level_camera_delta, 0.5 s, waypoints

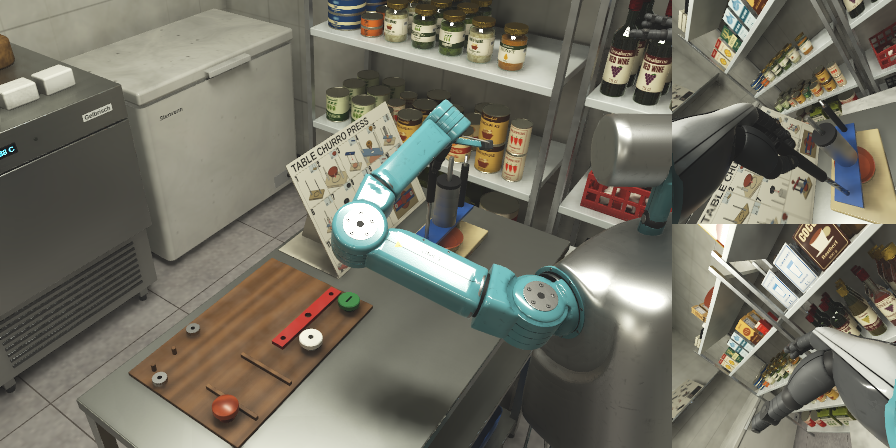R 651 444 1318, -81 -3 58, 58 2 81, 96, tips 15 -12 123, 21 106 124, 4 106 125. L 213 697 1181, -1 98 22, 1 22 -98, 10, tips 14 -33 124, 24 -58 125, 7 -60 125. Base. Camera 991, 0 59 81, 100 0 0

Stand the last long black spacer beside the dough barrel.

R500500500 L500588500500500500490t502484494i498508497m500507497
